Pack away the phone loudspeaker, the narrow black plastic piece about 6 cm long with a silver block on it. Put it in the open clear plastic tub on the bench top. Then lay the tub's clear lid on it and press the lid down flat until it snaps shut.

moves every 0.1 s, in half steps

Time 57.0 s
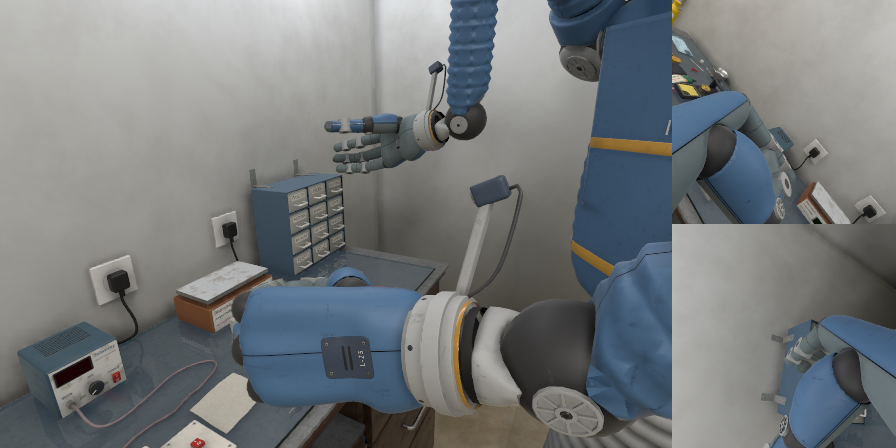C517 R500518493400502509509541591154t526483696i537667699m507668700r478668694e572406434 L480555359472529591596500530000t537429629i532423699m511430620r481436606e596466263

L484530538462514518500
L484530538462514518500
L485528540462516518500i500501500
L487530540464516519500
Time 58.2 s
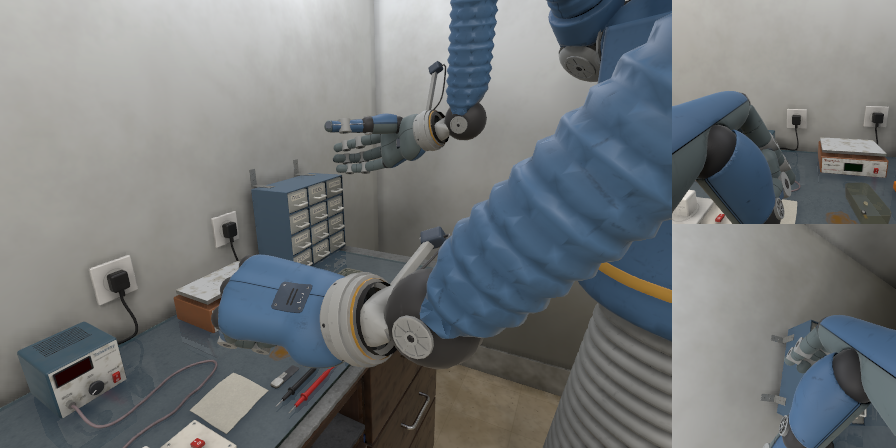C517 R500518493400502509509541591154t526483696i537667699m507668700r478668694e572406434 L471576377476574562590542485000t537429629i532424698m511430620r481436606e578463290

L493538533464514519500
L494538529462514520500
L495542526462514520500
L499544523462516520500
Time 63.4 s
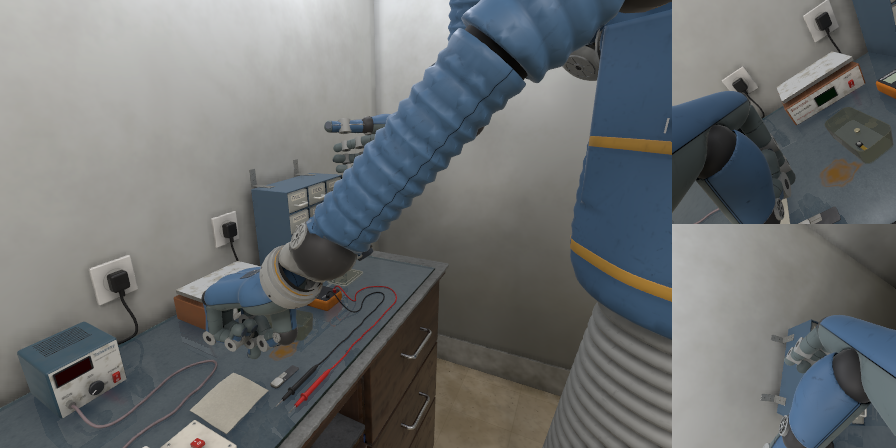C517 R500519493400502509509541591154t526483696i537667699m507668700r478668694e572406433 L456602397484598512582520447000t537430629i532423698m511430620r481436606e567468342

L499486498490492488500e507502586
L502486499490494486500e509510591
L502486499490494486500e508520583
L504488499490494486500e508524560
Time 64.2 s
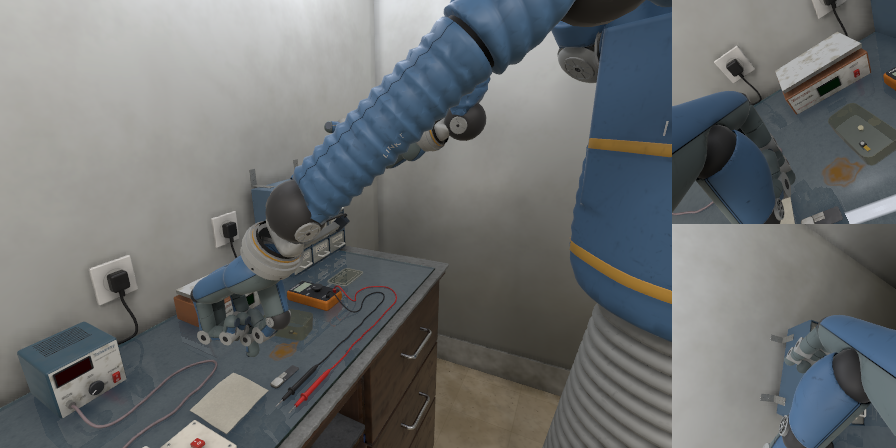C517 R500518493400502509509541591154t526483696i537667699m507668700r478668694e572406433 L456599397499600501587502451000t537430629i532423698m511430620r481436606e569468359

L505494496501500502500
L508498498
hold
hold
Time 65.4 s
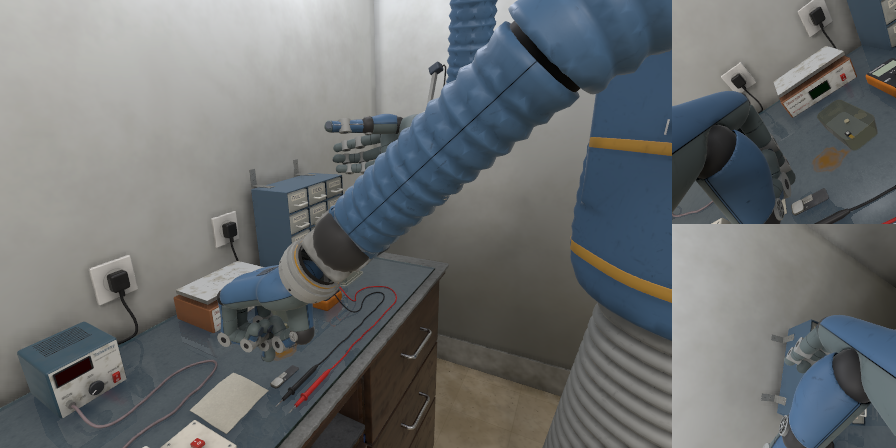C517 R500519493400502509509541591154t526483696i537667699m507668700r478668694e572406434 L464601394484598509582519446000t537430629i532423698m511430620r481436606e569473316

L543508476518512518500e553628358
L540508473518510518500e562634379
L539512478518510518500e567630402
L532518482515508514500e556610435
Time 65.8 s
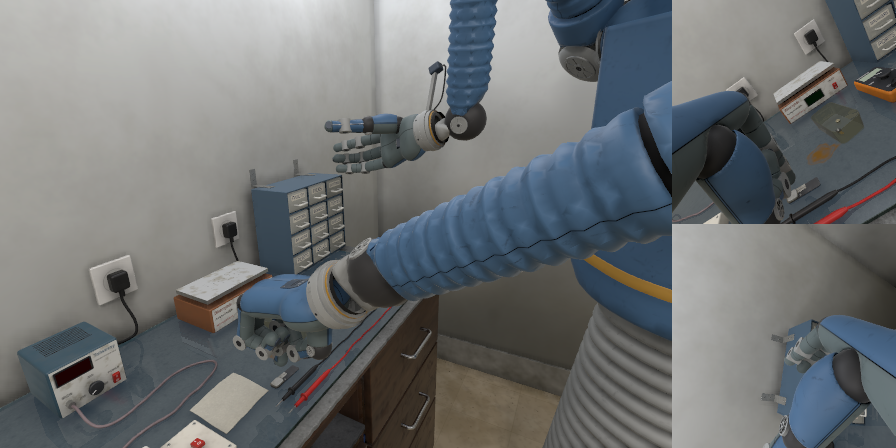C517 R500518493400502509509541591154t526483696i537667699m507668700r478668694e572406434 L470602391474595518576532443000t537430629i532423698m511430620r481436606e579494292

L523522487512506511500
L515524493
L510528497
L506528500
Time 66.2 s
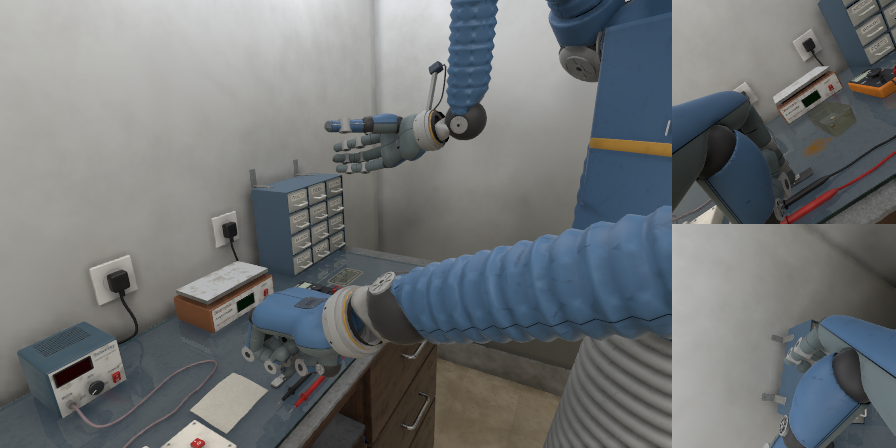C517 R500518493400502509509541591154t526483696i537667699m507668700r478668694e572406434 L473606389470593523573538443000t537430629i532423698m511430620r481436606e585506286

L504526501
L504518501
hold
hold
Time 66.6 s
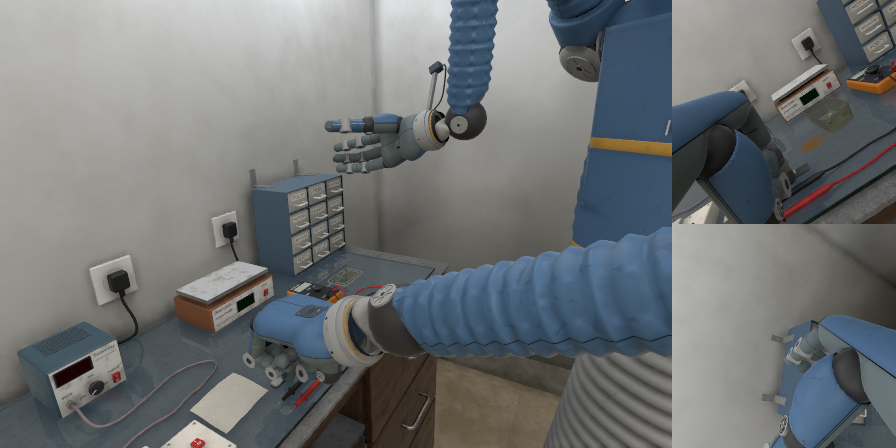C517 R500518493400502509509541591154t526483696i537667699m507668700r478668694e572406434 L473608389470592524573539443000t537430629i532423698m511430620r481436606e586509286

L504510499
hold
hold
L504506499
L502502499
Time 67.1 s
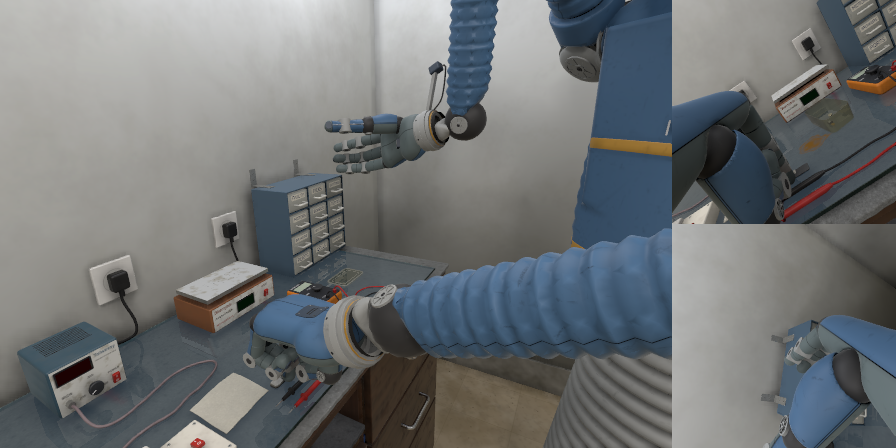C517 R500518493400502509509541591154t526483696i537667699m507668700r478668694e572406434 L473608389470592524573539443000t537430629i532423698m511430620r481436606e586509286

L495502506
L487502512i499500500
L482502518
L481502520
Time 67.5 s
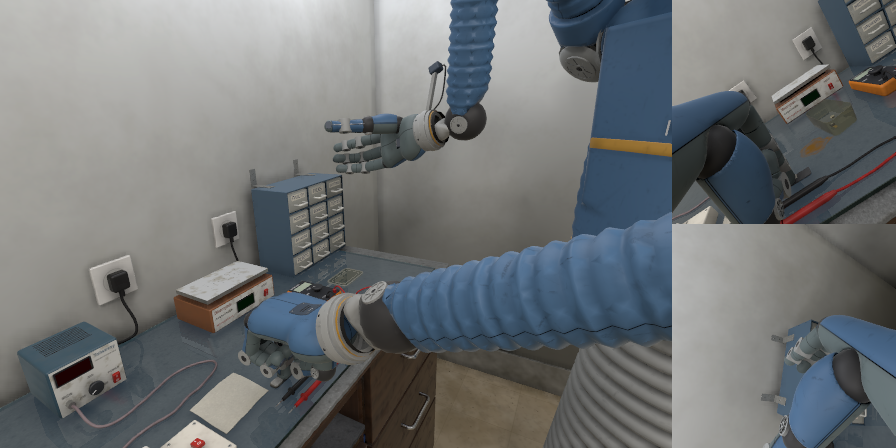C517 R500518493400502509509541591154t526483696i537667699m507668700r478668694e572406434 L470608391470592524573538443000t537430629i532423699m511430620r481436606e584508289

L479502521
L477500522
L479498519
L481496520
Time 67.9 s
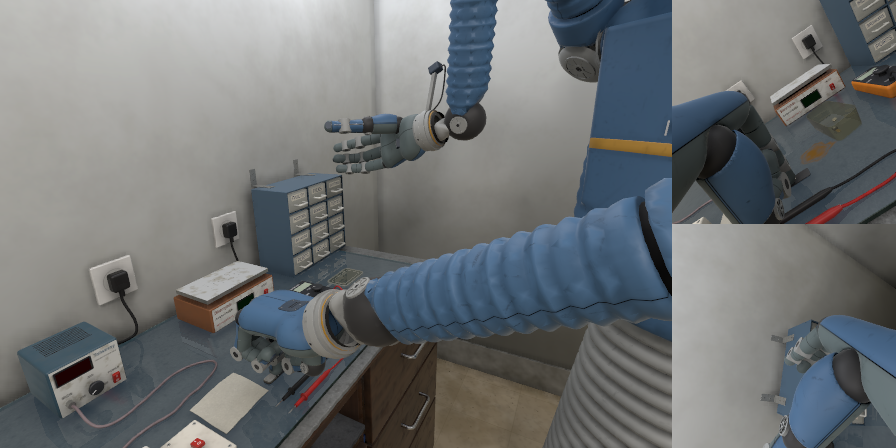C517 R500519493400502509509541591154t526483696i537667699m507668700r478668694e572406434 L466609395471593524573538443000t537430629i532423699m511430620r481436606e581507295

L482492516
L486488515
L491476505498498501500
L496466501498498499500i500501500
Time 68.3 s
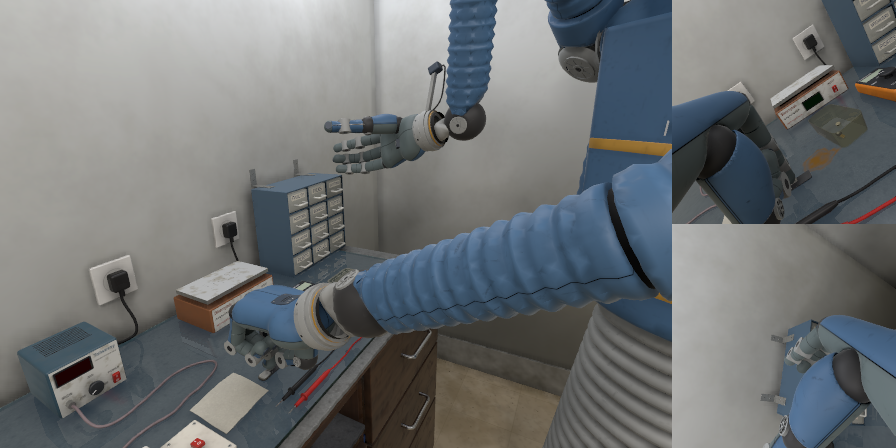C517 R500519493400502509509541591154t526483696i537667699m507668700r478668694e572406434 L463607397471593523573537443000t537430629i532422699m511430620r481436606e579505299

L496462499493494492500
L494472500490492482500
L490480501487490477500i500501500
L488484493485488477500
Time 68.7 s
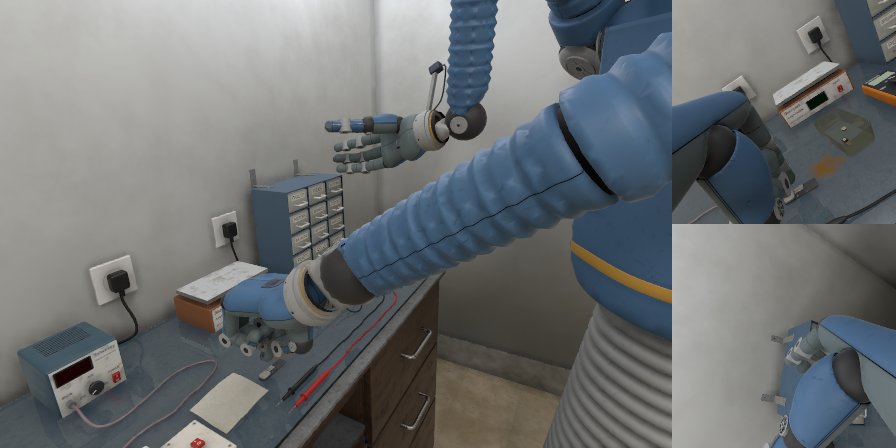C517 R500518493400502509509541591154t526483696i537667699m507668700r478668694e572406434 L462603397479596518579527445000t537429629i532422699m511430620r481436606e573490307

L487484491483488480500i500501500
R504496499 L486482488484488482500
L486480490484488482500
R504496499 L486480490485488484500
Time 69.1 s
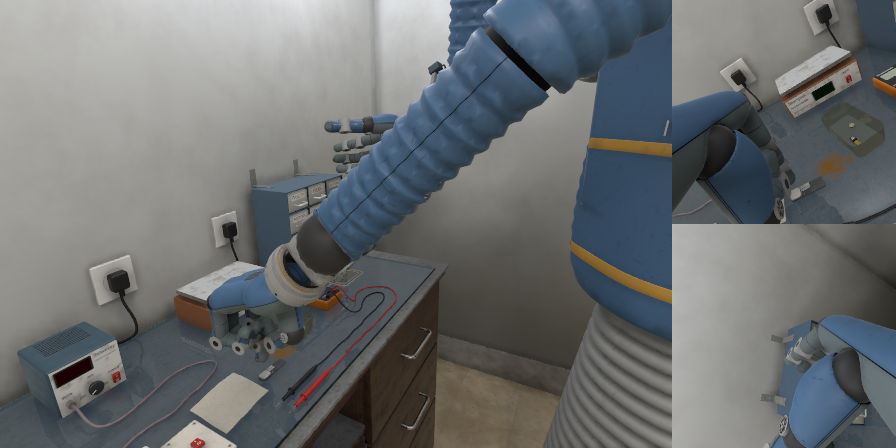C517 R500518493400502509509541591154t526483696i537667699m507668700r478668694e572406434 L460602395490599510585514449000t537429629i532424698m511430620r481436606e567471328

L487478491485490486500
L489482493486492488500
L493482496486494490500
R503496497
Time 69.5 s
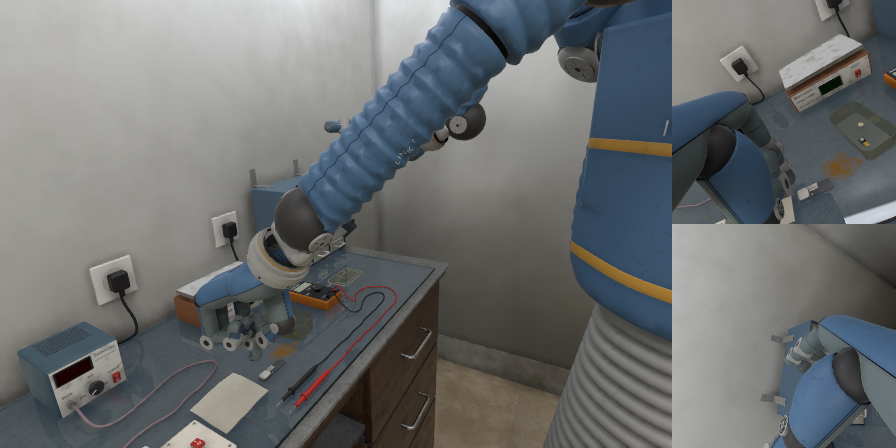C517 R500519493400502509509541591154t526483696i537667699m507668700r478668694e572406434 L457600394498600504588504453000t537429629i532424698m511430620r481436606e568465351

hold
hold
hold
hold
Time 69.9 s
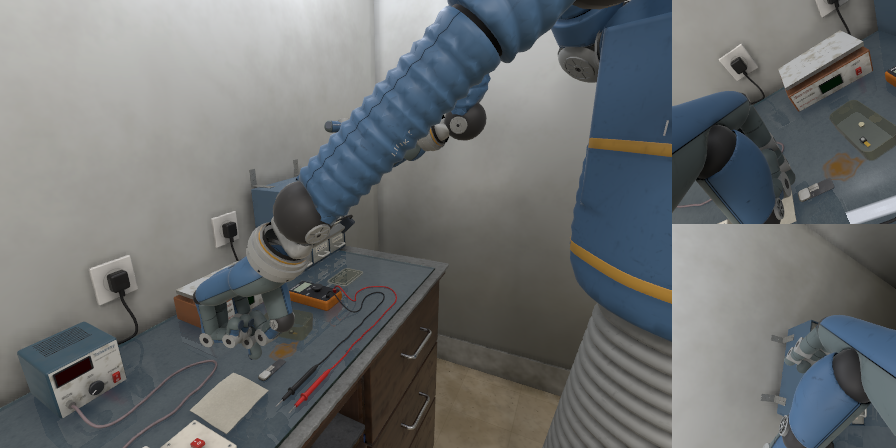C517 R500519493400502509509541591154t526483696i537667699m507668700r478668694e572406434 L457599394498600502588503453000t537429629i532424698m511430620r481436606e569464356

Lt500500502i500498501
Lt499500519i497479505
Lt496522555i496455507
L505496496t490564567i495426501
Lt492580546i498429495
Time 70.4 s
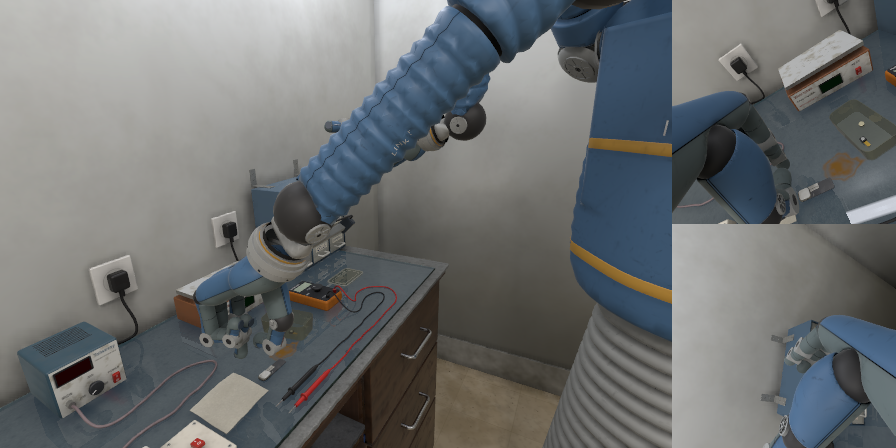C517 R500519493400502509509541591154t526483696i537667699m507668700r478668694e572406434 L457599394498600501588503453020t532451684i527379705m511430620r481436606e569464356

Lt495562514i499455492
Lt499531497i500480495
Lt499513497
hold
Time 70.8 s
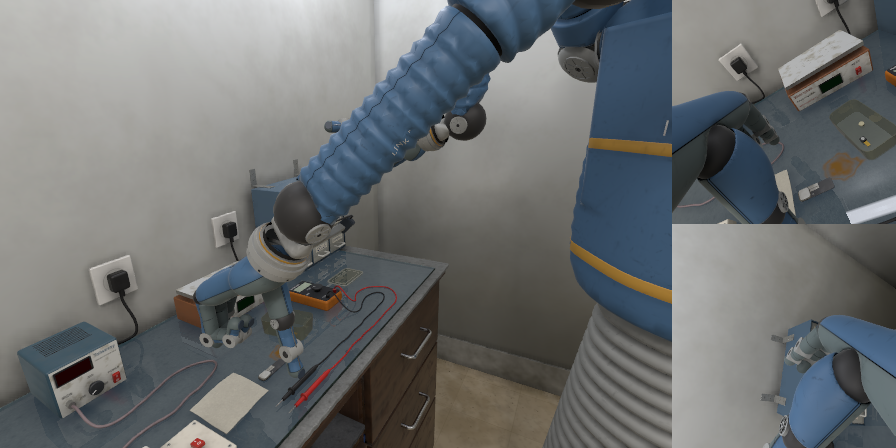C517 R500519493400502509509541591154t526483696i537667699m507668700r478668694e572406434 L457599394497600501588503453107t527515697i527335698m511430620r481436606e569464356

hold
hold
hold
Lt500497501i500512502
Lt500489502i500520503
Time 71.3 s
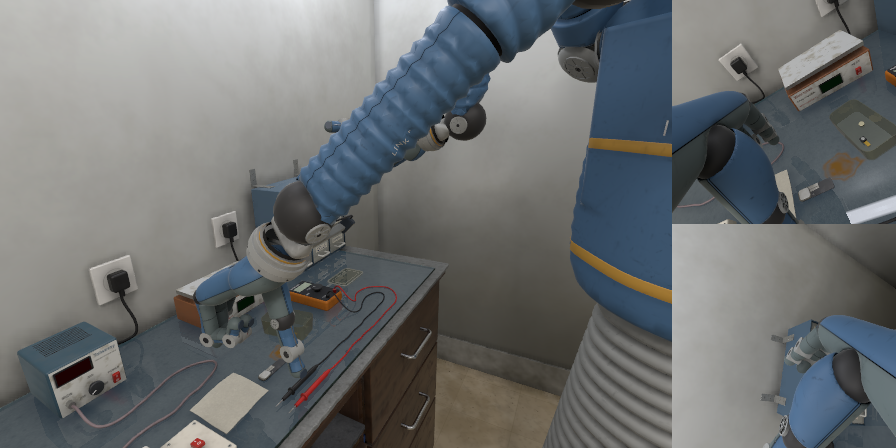C517 R500519493400502509509541591154t526483696i537667699m507668700r478668694e572406434 L457599394498600501588503453105t526516697i527341699m511430620r481436606e569464356

Lt500489502i500518502
Lt500489500i500513500
Lt500489500i500511500
Lt500490500i500511500
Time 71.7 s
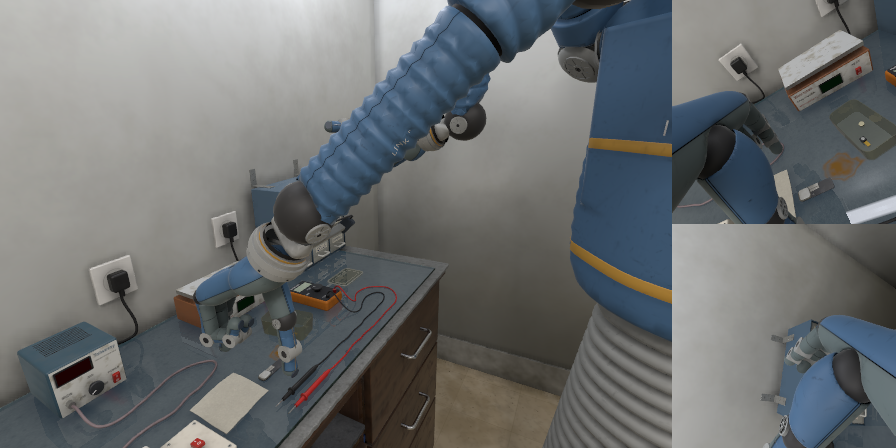C517 R500519493400502509509541591154t526483696i537667699m507668700r478668694e572406434 L457599394497600501588503453079t526500698i527360700m511430620r481436606e569464356

Lt500488500i500512500
Lt500489500i500511500
Lt500489500i500512499
Lt500489500i501512491
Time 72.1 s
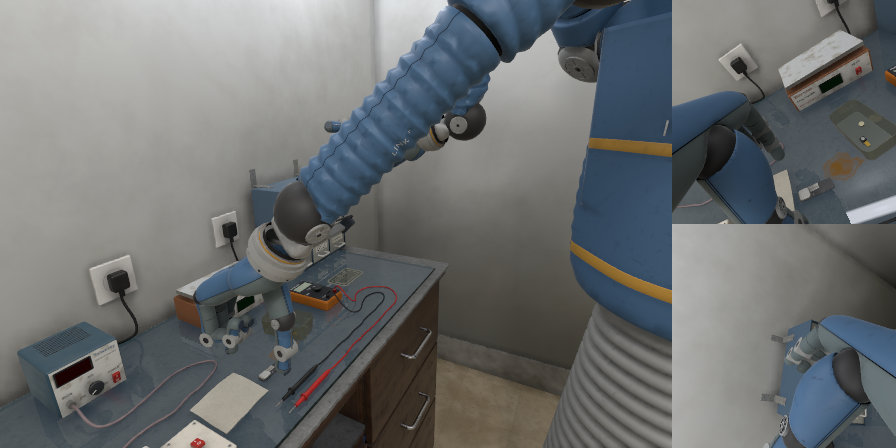C517 R500519493400502509509541591154t526483696i537667699m507668700r478668694e572406434 L457599394498600501588503453058t526487698i527375699m511430620r481436606e569464356

Lt500490500i502511485
Lt500490500i503511481
Lt501490496i503510488
Lt501490490i502510494
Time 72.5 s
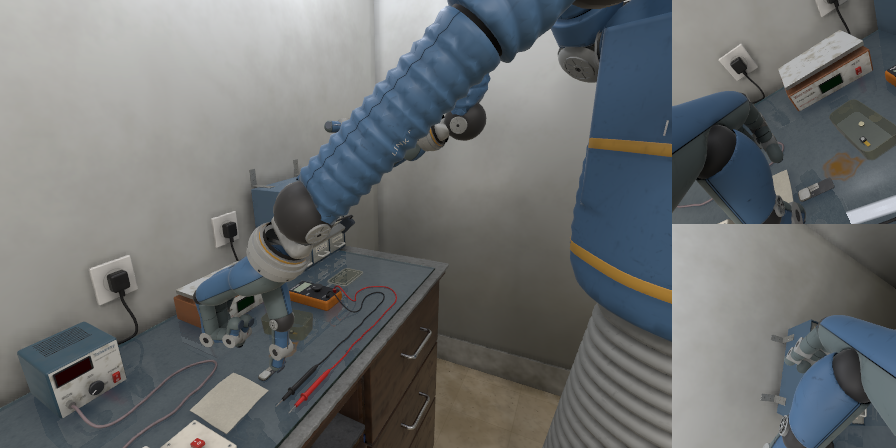C517 R500519493400502509509541591154t526483696i537667699m507668700r478668694e572406434 L457599394497600501588503453037t527473696i531391679m511430620r481436606e569464356

Lt502489483i501509499
Lt502490482
Lt501489488i500505500
Lt500491494
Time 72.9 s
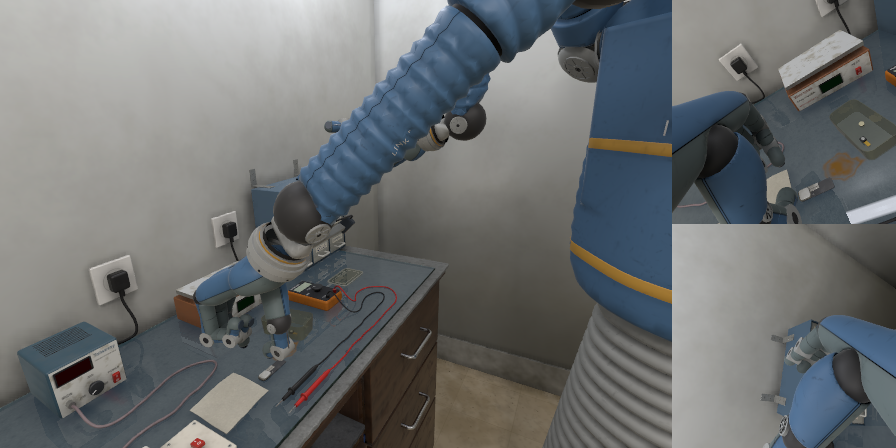C517 R500519493400502509509541591154t526483696i537667699m507668700r478668694e572406434 L457599394498600501588503453019t529459677i531399679m511430620r481436606e569464356

Lt500492498
Lt500494500i500501500
Lt500497500
Lt501496499i501504498m500500498r500500499
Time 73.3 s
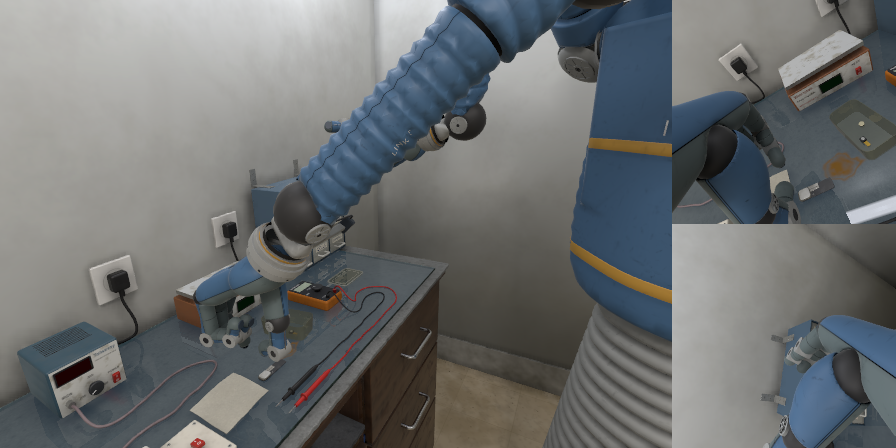C517 R500519493400502509509541591154t526483696i537667699m507668700r478668694e572406434 L457599394498600501588503453011t529452676i532400679m511430620r481436606e569464356

Lt500499500i500501500m499500500r501500500
Lt500498499i500503499m500500499
Lt501494498i501506497m500500496r500499496
Lt500499500i500499500m500500501r499500500
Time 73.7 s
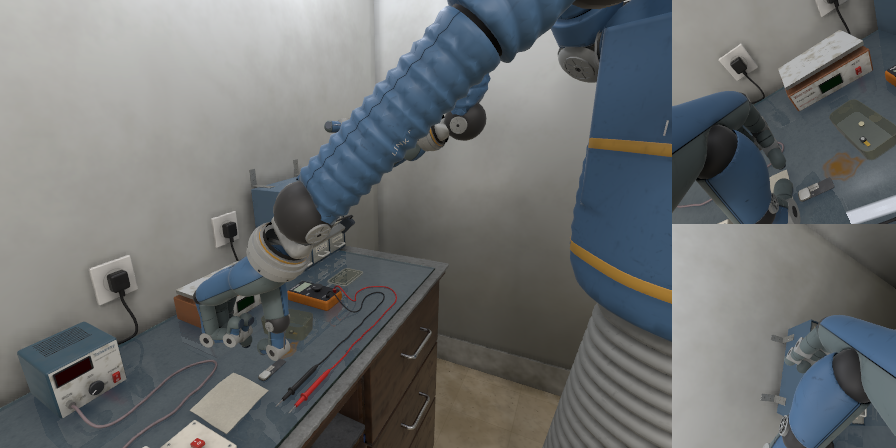C517 R500519493400502509509541591154t526483696i537667699m507668700r478668694e572406434 L457599394498600501588503453004t530448674i533405676m511430616r482435604e569464356

Lt500500501
hold
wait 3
L505496494
hold
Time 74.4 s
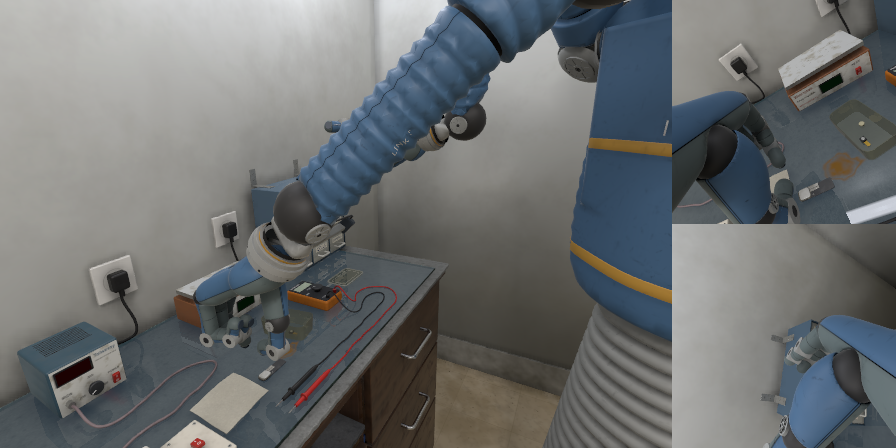C517 R500519493400502509509541591154t526483696i537667699m507668700r478668694e572406434 L457599394497600501588503453008t530449676i532401678m510430620r481436606e569464356

hold
hold
L511518497500498500500
L518538499500496500500
L522552497500494500500
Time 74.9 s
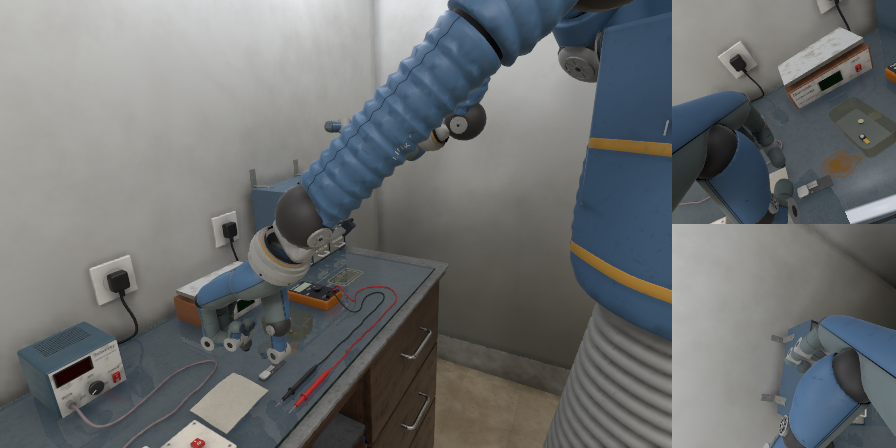C517 R500519493400502509509541591154t526483696i537667699m507668700r478668694e572406434 L458602394498600501589502454008t530449676i532401678m510430620r481436606e569466356

L518550499
L511538497
R504496499 L510532497
L508528498
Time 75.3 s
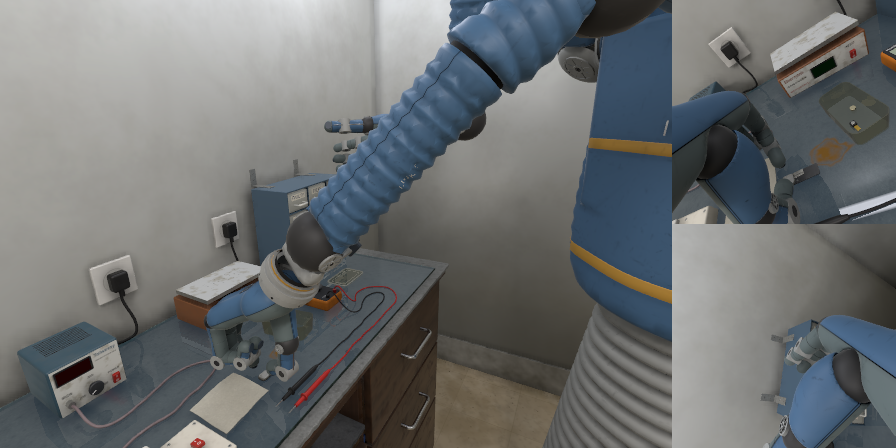C517 R500519493400502509509541591154t526483696i537667699m507668700r478668694e572406434 L460611394498600501589502455008t530449676i532401678m510430620r481436606e568472355

L508526498
L506516498
L505506496
hold
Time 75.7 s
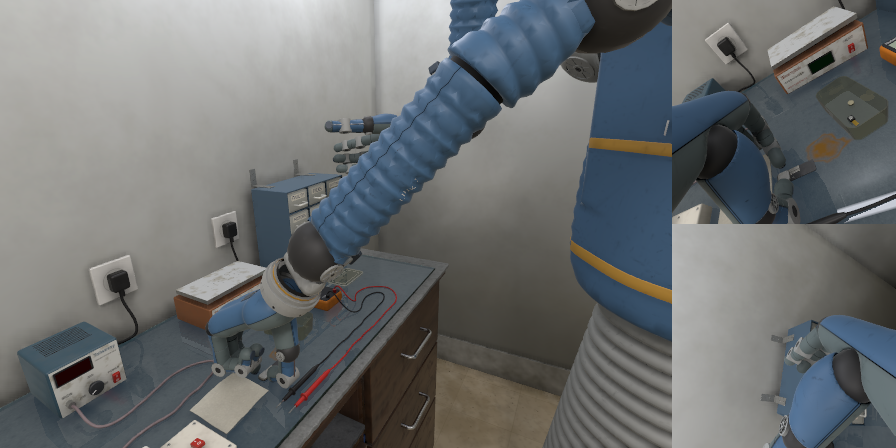C517 R500518493400502509509541591154t526483696i537667699m507668700r478668694e572406434 L460614394498600501589503455007t530449676i532402677m510430620r481436606e568475354

Li499498501
Li499498502
Lt500495501i500502502
L507502496i500503501
L507500496t500495500i500504501
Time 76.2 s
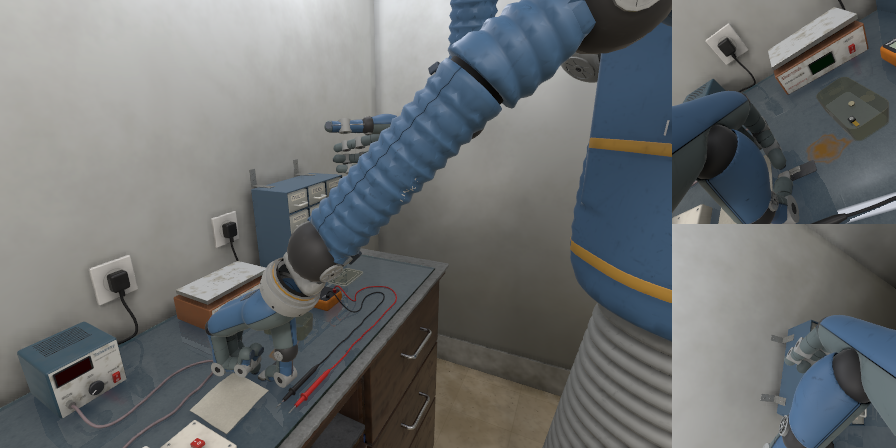C517 R500519493400502509509541591154t526483696i537667699m507668700r478668694e572406434 L460613394497600502589503455002t530445676i532404678m510430620r481436606e568475354

Lt500497500i500504501
Lt500497500i501504501
Li501504501
Lt500497500i501505500
Lt500499499i500502499m500500499
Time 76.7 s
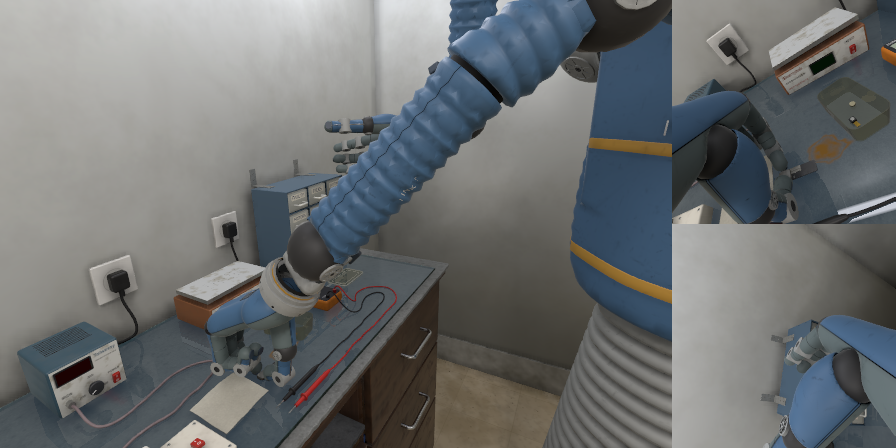C517 R500519493400502509509541591154t526483696i537667699m507668700r478668694e572406434 L460613394497600502589503455000t530443677i533407679m510430620r481436606e568475354

Lt500498498i500503498m500500496r500499497
Lm500501495r501500495
Lt500495498i500504499m500501495
Lm500500495r500500495
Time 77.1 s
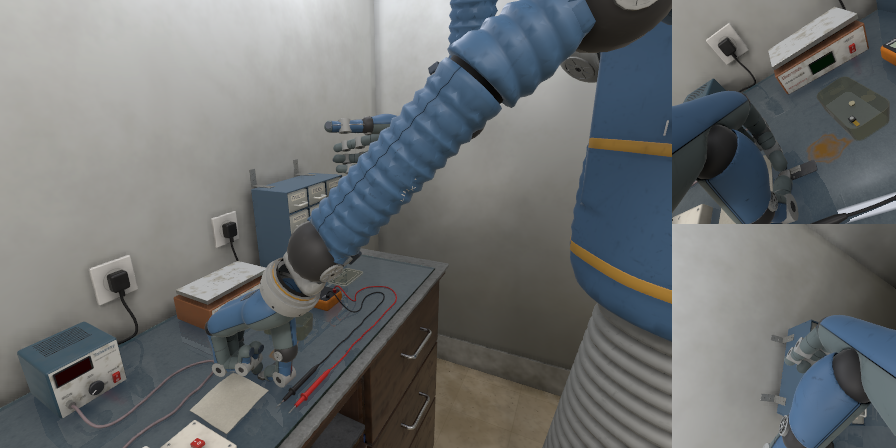C517 R500519493400502509509541591154t526483696i537667699m507668700r478668694e572406434 L460613394497600501589503455000t529444676i533408678m511431615r482435602e568475354

Lt501494498i501505499m500500495r500500495
L510498497t501493497i501506498m500500495
L510494497m500500495r500499496
L508488498i501507497m501500495r500499496
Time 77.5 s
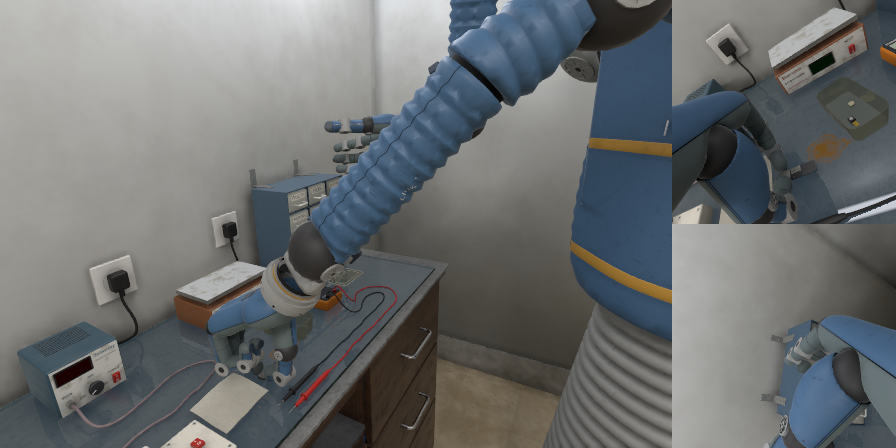C517 R500519493400502509509541591154t526483696i537667699m507668700r478668694e572406434 L460613394497600501589503455000t529443676i533408679m511430608r482435596e568474354

L505480496
L505464494i501506497m500499496r500499497
L505448496t501495498i501504498r500498497
L507440502497504503500i501505498m500498497
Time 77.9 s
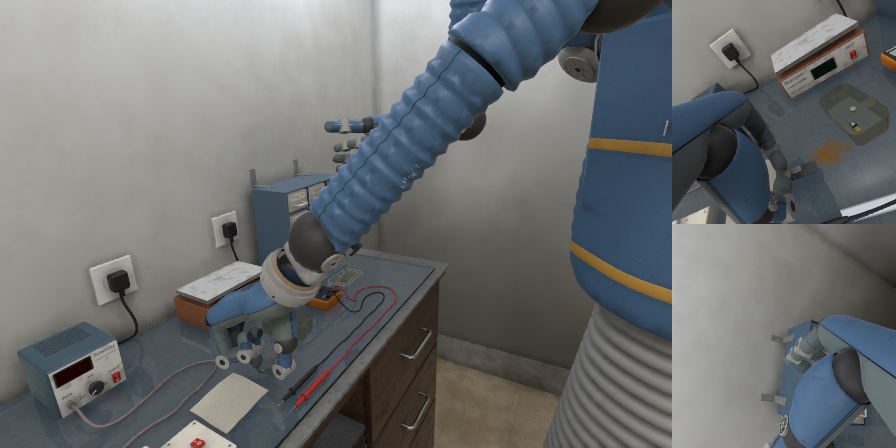C517 R500519493400502509509541591154t526483696i537667699m507668700r478668694e572406434 L460608394497600501589503455000t529443676i533408679m511430603r482433592e568469353

L507440510493510504500t501494498r499498498
L510446518488520510500t501493497i501506497
L511448528486526515500i501507496
L513454536482532518500i501506497
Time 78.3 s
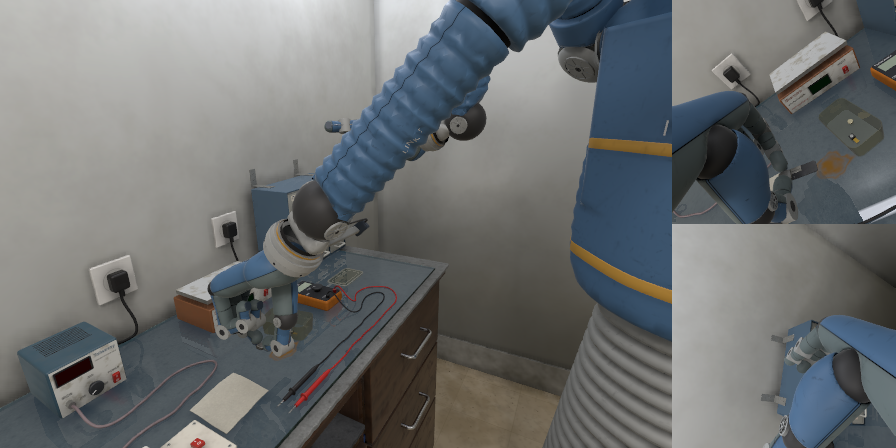C517 R500519493400502509509541591154t526483696i537667699m507668700r478668694e572406434 L460598398491599496584506447000t529443676i533408679m511428602r481431590e569460352

L515462542481532520500i501507496
L515474548481534520500
L516484552481534520500
L512492555483534520500t501492497
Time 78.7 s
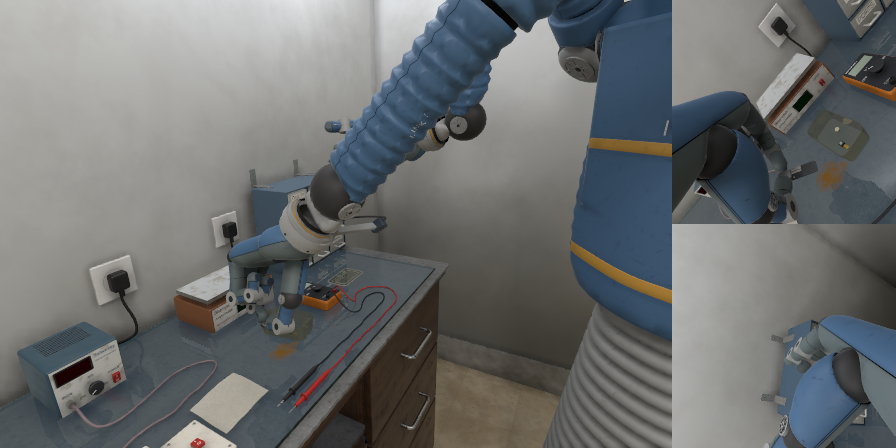C517 R500519493400502509509541591154t526483696i537667699m507668700r478668694e572406434 L462593406475596486571508430000t529444676i533408679m511428602r481431590e569456350

L514496559483534520500
L514498560483532520500
L515498562483532520500
L515500562483532520500
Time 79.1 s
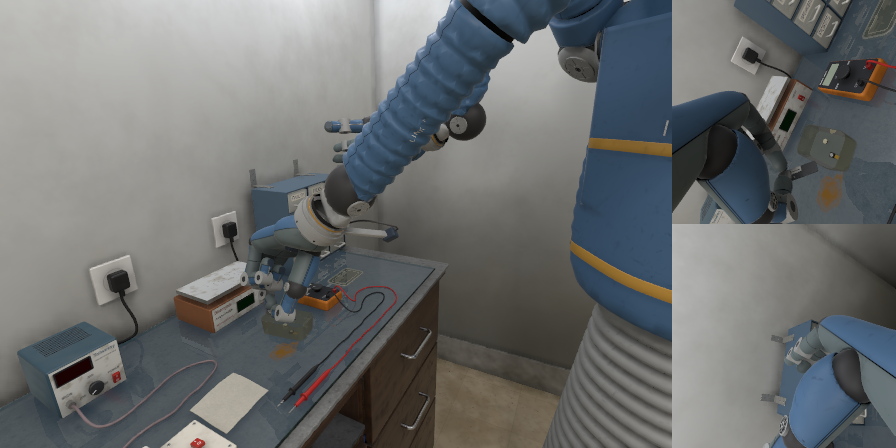C517 R500519493400502509509541591154t526483696i537667699m507668700r478668694e572406434 L463593416461590482554506416000t529444677i533408679m511428602r481431590e569458352

L512498559483532520500
L512498555483532520500
L511498549485528519500
L512498538490522514500
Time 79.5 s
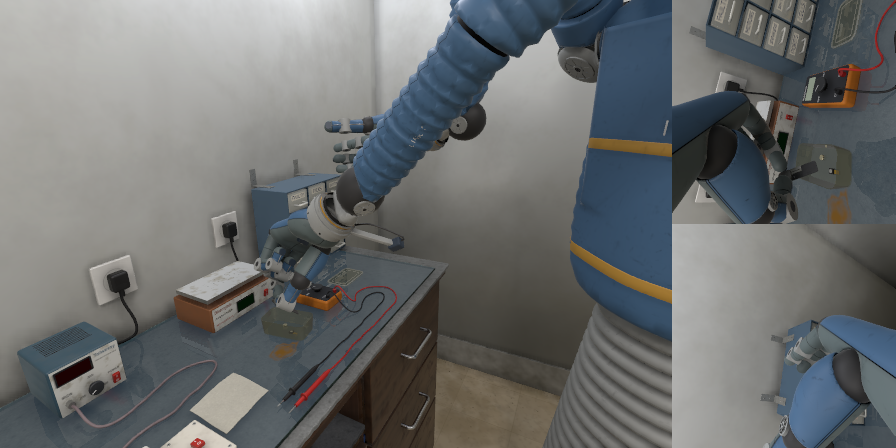C517 R500519493400502509509541591154t526483696i537667699m507668700r478668694e572406434 L463593427446582481536502407000t529444677i533408679m511428602r481431590e569461356

L508498527493516511500
L505496515
hold
hold
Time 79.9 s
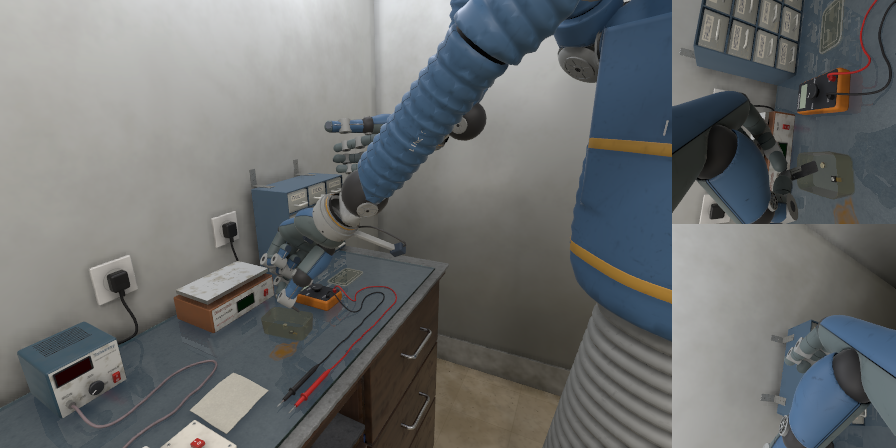C517 R500519493400502509509541591154t526483696i537667699m507668700r478668694e572406434 L464593431441579482529500404000t529444677i533408679m511428602r481431590e569463357

Lt501494498i501505498m500500499
Lt501496498i501503498m499500500
Lm500500502r501500502
Ri498500500m500489500r500498500 L503496497500502500500r501501502
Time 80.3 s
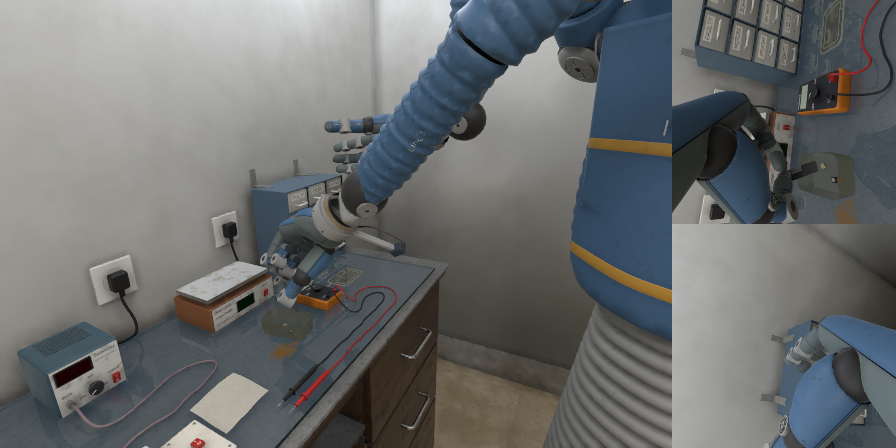C517 R500519493400502509509541591154t526483696i537667699m507668700r478668694e572406434 L464593431441579482529500404000t530443676i533408678m511428602r481431590e569463356

Ri495500500m500459492r500469500 Lm500501503r500501503
Ri492500499m501421463r501419478
Ri492500499m503419429r503403432
Rm504450438r503436418
